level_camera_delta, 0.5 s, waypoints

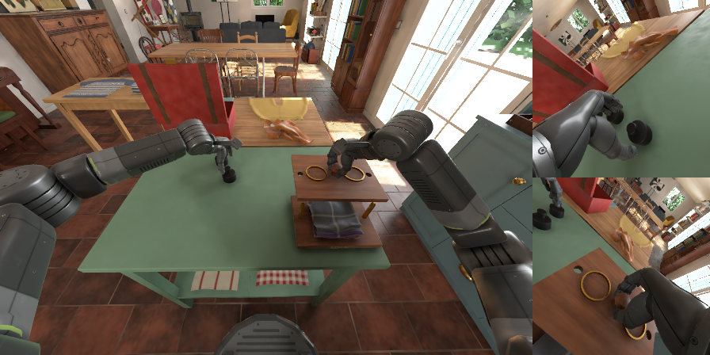R 211 366 393, -1 100 6, -18 -6 98, 20, tips 15 29 124, 24 63 125, 7 64 125, -10 42 56, -22 42 51. L -151 433 512, 1 99 10, -13 11 -99, 77, tips 14 -1 124, 21 -93 126, 4 -92 125, -12 -93 121, -28 -93 108. Base. Head 0 40. Camera 529, 0 71 70, 100 0 0

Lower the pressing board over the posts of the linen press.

R504512426499500500485t502519494i498490497m500490496r500500500l501499501 L500500500500500500500t500500500i500500500m500500500l500499500 B500500500
